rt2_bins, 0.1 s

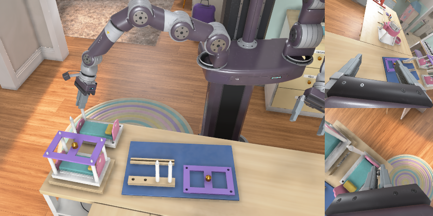R 129 -758 132, 23 -35 -91, -83 -55 0, 13. L 450 69 268, 67 -52 -53, -41 -85 32, 94. Base. Camera 1100 -484 1007, -72 6 -69, 8 100 0

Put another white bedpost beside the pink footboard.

0 128 128 128 128 128 128 162 128 128 128 128 128 128 0 128 128 128
